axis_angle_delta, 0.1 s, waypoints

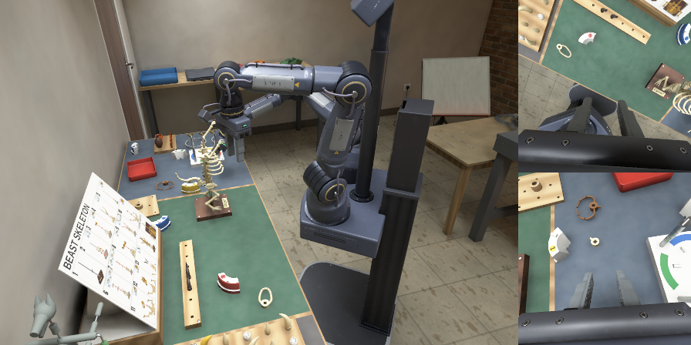R 668 -33 104, 49 35 -80, 58 -81 0, 33. L 281 372 392, 0 0 -100, 89 -45 0, 37. Base. Camera -184 1118 849, 40 -76 -51, -90 -44 -5

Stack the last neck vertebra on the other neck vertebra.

right position: 5.4 4.8 -4.8; rotation: 0.24 -0.29 0.93 12.8
left position: 0.1 0.0 0.0; rotation: 0.21 -0.60 0.77 0.2; gripper: 3.8
base: 0.0 0.1 0.0
